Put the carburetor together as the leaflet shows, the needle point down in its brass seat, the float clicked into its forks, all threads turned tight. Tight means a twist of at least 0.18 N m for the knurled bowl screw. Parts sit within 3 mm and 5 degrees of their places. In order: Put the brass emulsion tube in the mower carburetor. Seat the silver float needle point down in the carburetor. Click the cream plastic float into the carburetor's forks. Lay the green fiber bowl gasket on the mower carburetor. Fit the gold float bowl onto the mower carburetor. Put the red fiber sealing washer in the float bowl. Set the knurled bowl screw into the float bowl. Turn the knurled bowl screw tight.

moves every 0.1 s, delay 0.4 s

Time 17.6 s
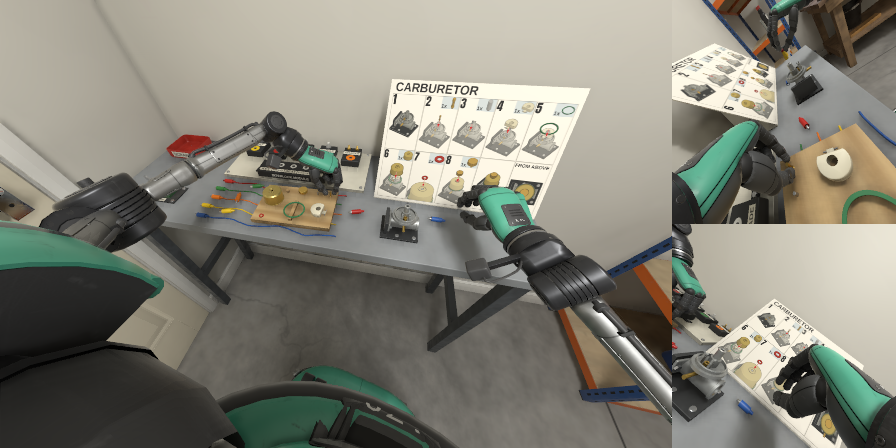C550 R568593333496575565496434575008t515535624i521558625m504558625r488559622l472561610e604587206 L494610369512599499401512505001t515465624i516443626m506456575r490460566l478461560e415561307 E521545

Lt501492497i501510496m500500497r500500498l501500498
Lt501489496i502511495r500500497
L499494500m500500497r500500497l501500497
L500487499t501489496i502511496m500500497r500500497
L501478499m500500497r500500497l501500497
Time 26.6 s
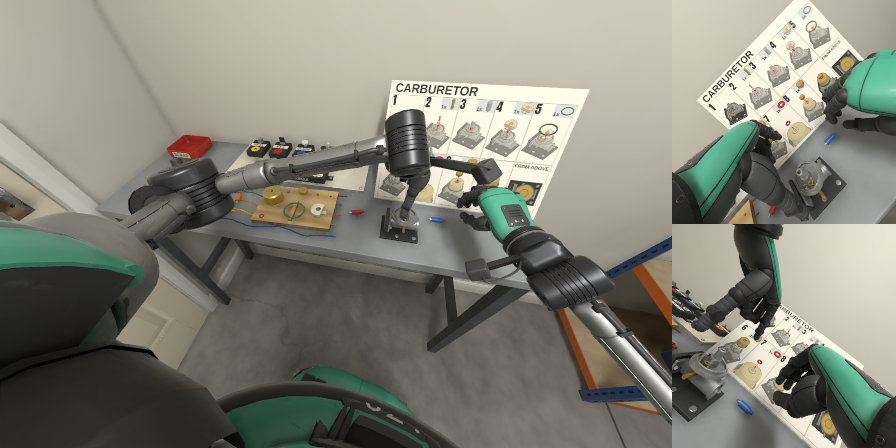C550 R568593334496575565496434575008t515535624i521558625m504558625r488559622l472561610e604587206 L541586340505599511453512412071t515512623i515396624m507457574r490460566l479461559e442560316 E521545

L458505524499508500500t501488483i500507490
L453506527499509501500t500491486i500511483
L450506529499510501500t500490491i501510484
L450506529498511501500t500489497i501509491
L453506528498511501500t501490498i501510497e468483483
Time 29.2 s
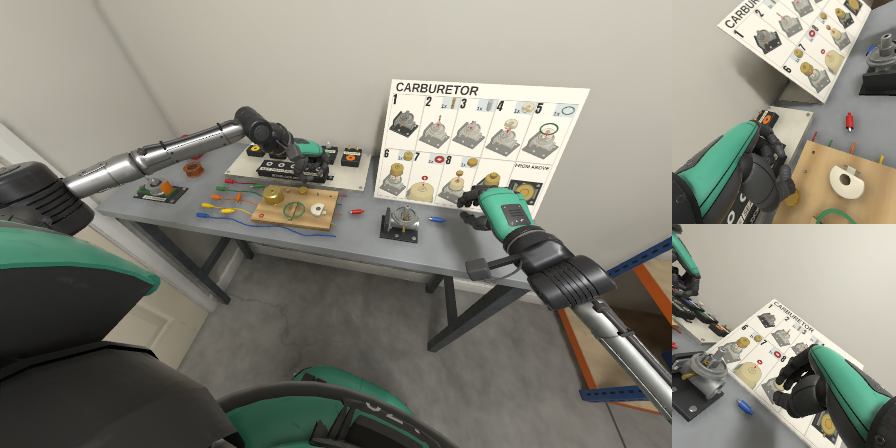C550 R568593333496575565496434575008t515535624i521558625m504558625r488559622l472561610e604587206 L484600372505600505426507433004t517467606i518439608m506457574r490460566l478461560e399550299 E521545

L500523499
L500517499
L500510499
L500505500
L500502500
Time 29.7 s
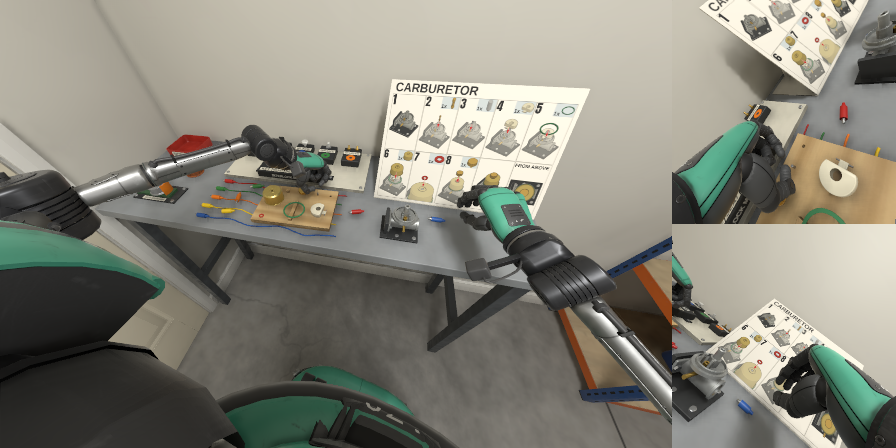C550 R568593333496576565496434575008t515535624i521558625m504558625r488559622l472561610e604587206 L484610371505600504426507433004t517467606i518439608m506457574r490460566l479461560e400553298 E521545

hold
hold
hold
Lt500495500i500505500
L500499500
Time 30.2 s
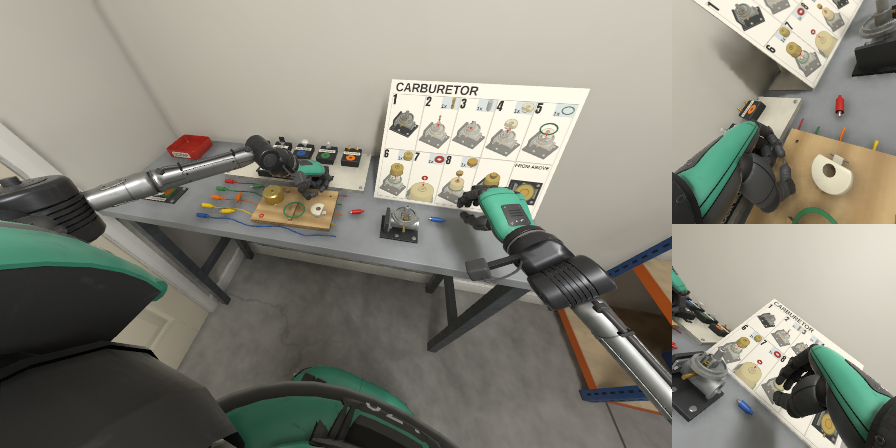C550 R568593333496575565496434575008t515535624i521558625m504558625r488559622l472561610e604587206 L484614371505600505426507433004t517467606i518439608m506457574r490460566l479461560e401554298 E521545

Li500505500
Li501505500
Li501505499
Lt500499500i501505499
Lt500501499i500501499
L500500500t500498498i500503498m500500498r500500498l500500498
L500497500i500502498m500500497r500500497l501500497
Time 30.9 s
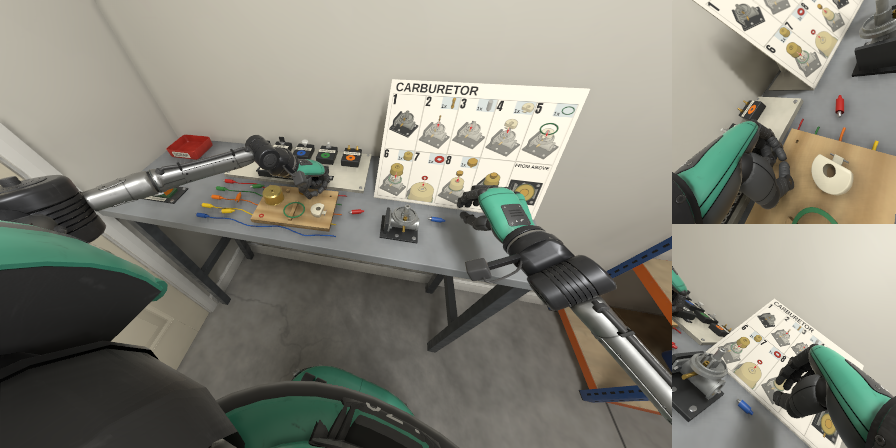C550 R568593333496575565496434575008t515535624i521558625m504558625r488559622l472561610e604587206 L484614371505600505426507433000t517462606i519445608m506457574r490460566l479461560e401554298 E521545

L500491500t501497499m500500497r500500497
L500483500i501503499m500500497r500500497l501499497
L501476499m500500497r500500497
L507470496500499500500m500500497l500500498
L514466491500498500500t500496498m500500497r500499498l500499498
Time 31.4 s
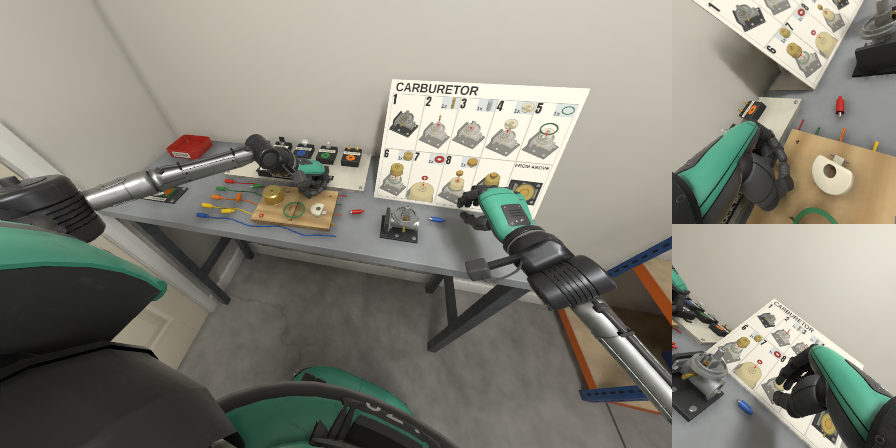C550 R568593333496576565496434575008t515535624i521558625m504558625r488559622l472561610e604587206 L484613371505600504426507433000t517462606i519447608m507457572r490460564l479461558e401554298 E521545

L526469483500497500500e507495508
L539479475500497501500e513500512
L548486470500496500500m500499499r500499499e521506516
L552489468499495500500
L552490467499495500500
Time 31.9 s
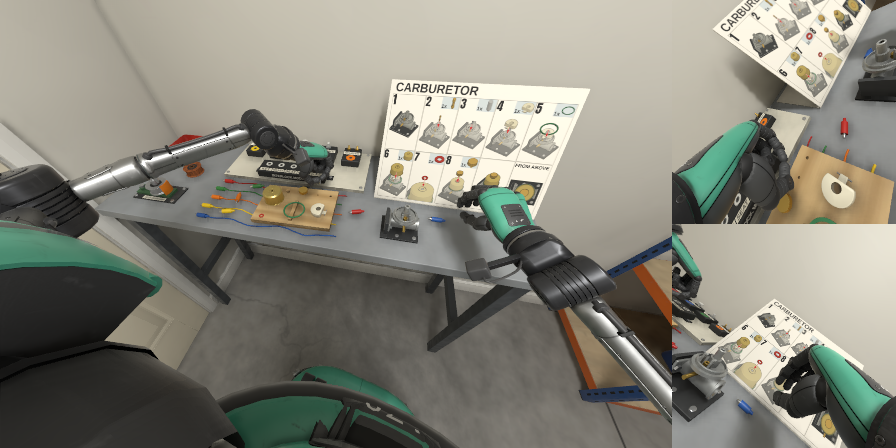C550 R568593333496575565496434575008t515535624i521558625m504558625r488559622l472561610e604587206 L489599369505600505427507432000t518462606i520447608m507457567r490460560l479460554e400551299 E521545

L551491467500495500500
L548491469501496500500
L543492472500496500500
L538494475500497500500
L533497479500498500500e533503509
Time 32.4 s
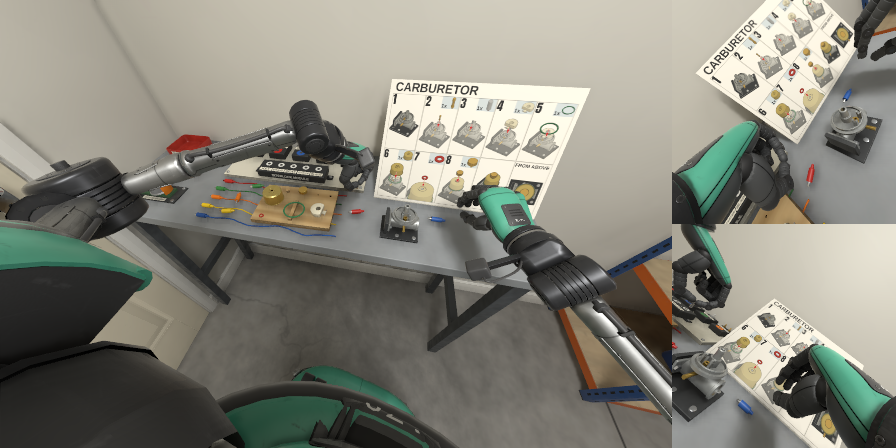C550 R568593333496576565496434575008t515535624i521558625m504558625r488559622l472561610e604587206 L512592354505600505433506426000t517462606i520447608m507456566r490459559l479459554e412555307 E521545

L526503483500498500500e526502506
L517509489
L509512493
L503509497
L500504500
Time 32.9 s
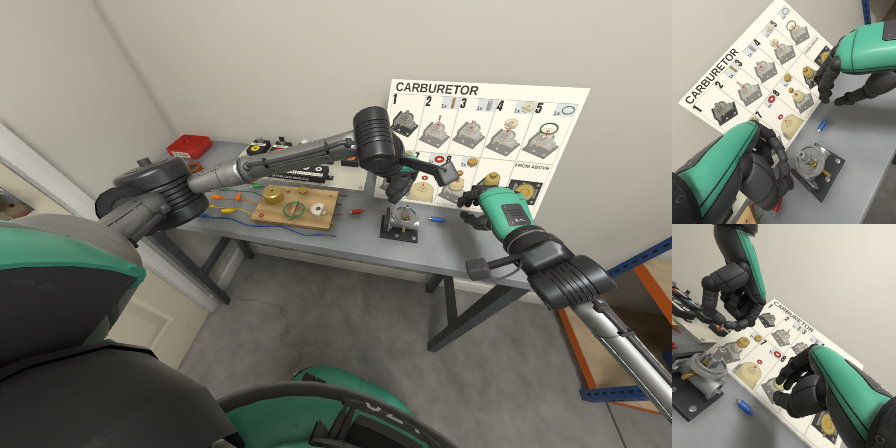C550 R568593333496575565496434575008t515535624i521558625m504558625r488559622l472561610e604587206 L535589339504600505438507422000t517462606i520447608m507456566r490459559l479459554e432559315 E521545

L500501501
L500501500
hold
hold
hold
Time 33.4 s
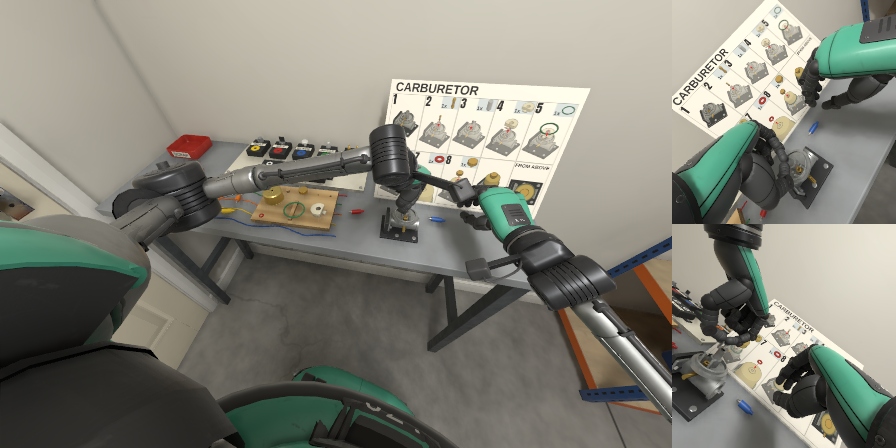C550 R568593333496576565496434575008t515535624i521558625m504558625r488559622l472561610e604587206 L539593336504600505439507421000t517462606i520447608m507456566r490459559l479459554e437561315 E521545

L500501500500515500500
L500502500500531500500
L499502501500537500500
L499502501499538500500
L500502500499538500500
L501501500500538499500
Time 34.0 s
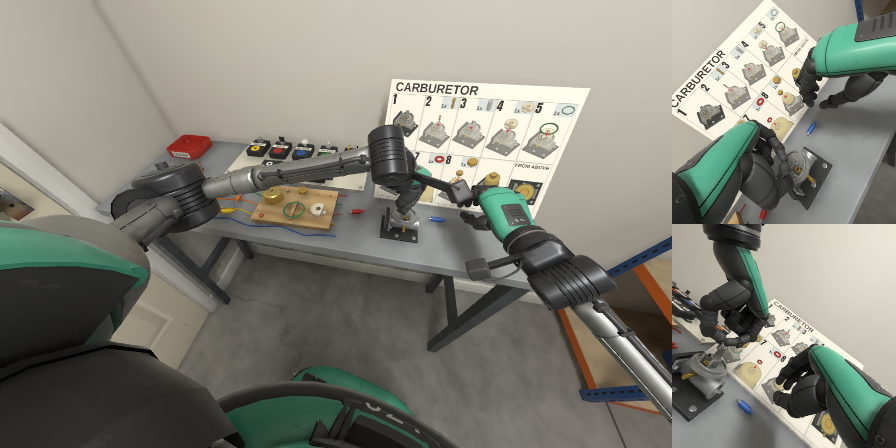C550 R568593333496575565496434575008t515535624i521558625m504558625r488559622l472561610e604587206 L539594336504600505432507427000t517462606i520447608m507456566r490459559l479459554e435561315 E521545

L501501501500538499500
L501502501499535499500
L501502500499523499500
L501502499500510499500
hold
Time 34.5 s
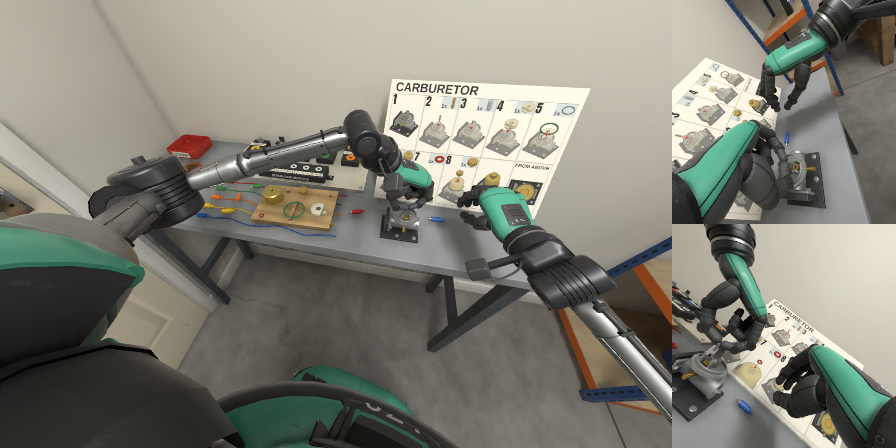C550 R568593333496575565496434575008t515535624i521558625m504558625r488559622l472561610e604587206 L539595336506600501401506487000t517462606i520447608m507456566r490459559l479459554e431558315 E521545

L500501500
hold
hold
hold
L500502500
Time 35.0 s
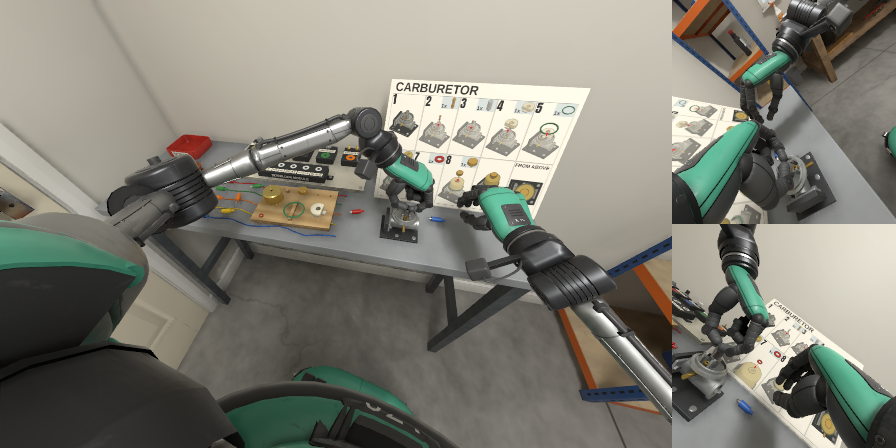C550 R568593333496576565496434575008t515535624i521558625m504558625r488559622l472561610e604587206 L540596336507600498403507522000t517462606i520447608m507456566r490459559l479459554e436559315 E521545

L501504500
L501506500
L500506500
L500505500
L500505500
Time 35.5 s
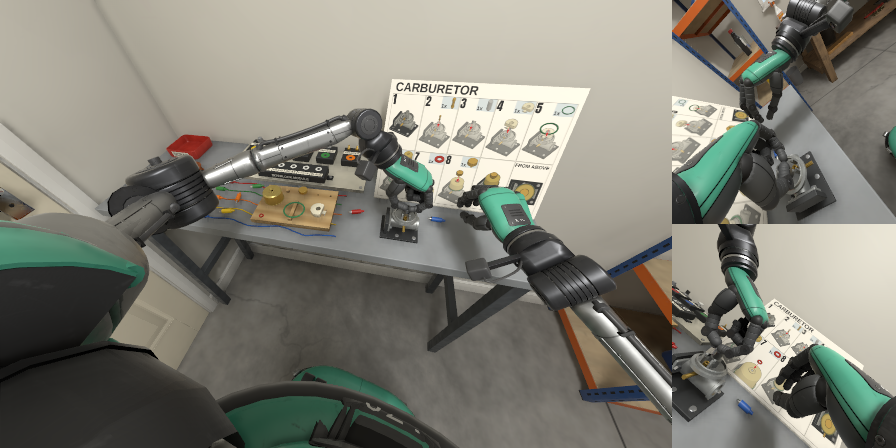C550 R568593333496575565496434575008t515535624i521558625m504558625r488559622l472561610e604587206 L540597337507600499403507522000t517462606i520447608m507456566r490459559l479459554e436559315 E521545

L500504499t502496498
Le500497501
hold
hold
hold
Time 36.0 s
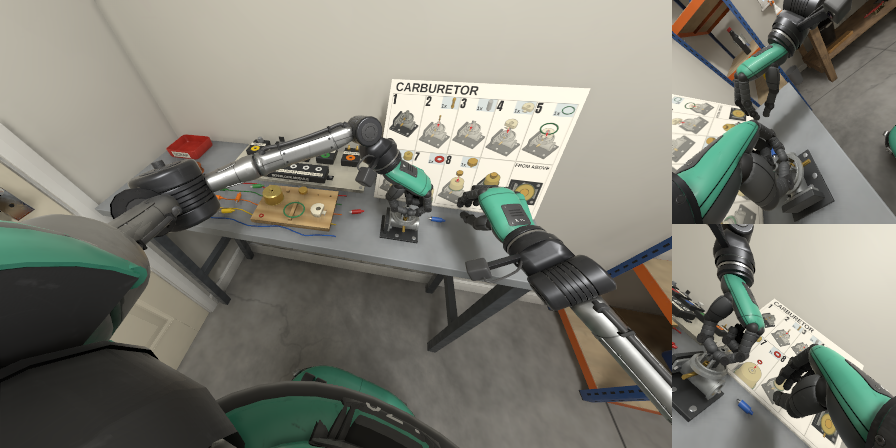C550 R568593333496575565496434575008t515535624i521558625m504558625r488559622l472561610e604587206 L540600337507600498403507522000t517462606i520447608m507456566r490459559l479459554e436561315 E521545

Lt500498499i500501499
Lt500500501i500501500
Lt500501500i500499500
Lt500502500i500498500
Lt500503500i500497500
